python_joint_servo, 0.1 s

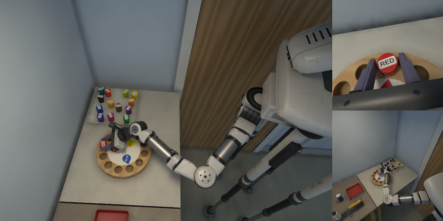R joints -74 70 87 98 -28 -61 125, 873 287 58, 73 34 -60, 41 -91 -2, 42. Torso joints 630. Base. Camera 483 683 1029, 14 -59 -80, -94 -33 8
arm.servo_j([-1.296, 1.223, 1.518, 1.710, -0.494, -1.068, 2.173])
arm.gripper.move(0.042)
torso.move(0.630)
base.move(0.000, 0.000, 0.000)

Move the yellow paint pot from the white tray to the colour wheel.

arm.servo_j([-1.295, 1.229, 1.513, 1.713, -0.502, -1.073, 2.175])
arm.gripper.move(0.050)
